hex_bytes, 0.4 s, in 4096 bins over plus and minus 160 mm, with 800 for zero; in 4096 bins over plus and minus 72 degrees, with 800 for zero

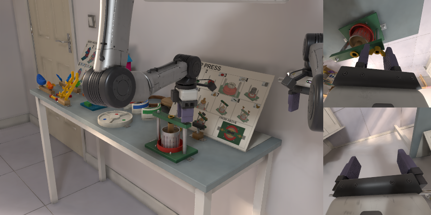R 411 301 797, 3 100 -2, -61 4 79, 94. L 80 391 985, 0 100 0, 22 0 -98, 37. Base. Camera 549, 0 34 94, 100 0 0

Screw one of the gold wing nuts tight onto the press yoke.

8008008008008008000008028068038027FE932B43800800800
